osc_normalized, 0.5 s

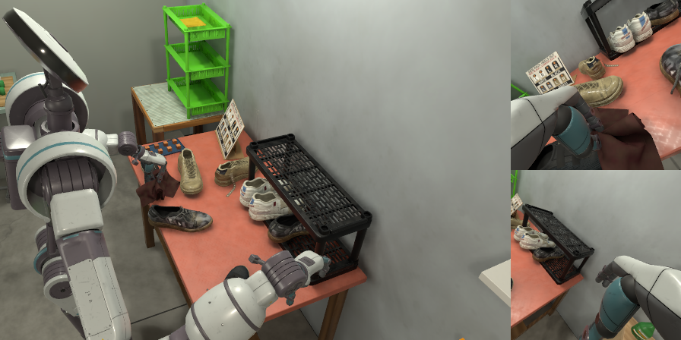R 536 -574 389, 17 7 -98, 93 33 18, 108, tips 21 -6 153, 30 122 155, 6 122 154. L 409 442 63, 1 1 -100, -100 -3 -1, 1, tips 17 -39 153, 32 -60 154, 6 -60 154. Base. Camera -20 -1189 1399, 40 69 -61, 88 -46 7

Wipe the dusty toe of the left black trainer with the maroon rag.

[0.000, 0.000, 0.000, 0.000, 0.000, 0.000, -0.82, 0.000, 0.000, 0.000, 0.000, 0.000, 0.000, 0.000, 0.000, 0.000, -0.056, -0.144, -0.032, 0.000, 0.000, 0.000, 1.00, 0.000, 0.000, 0.000, 0.000, 0.000, 0.000, 0.000, 0.000, 0.000, 0.000, 0.000, 0.000]
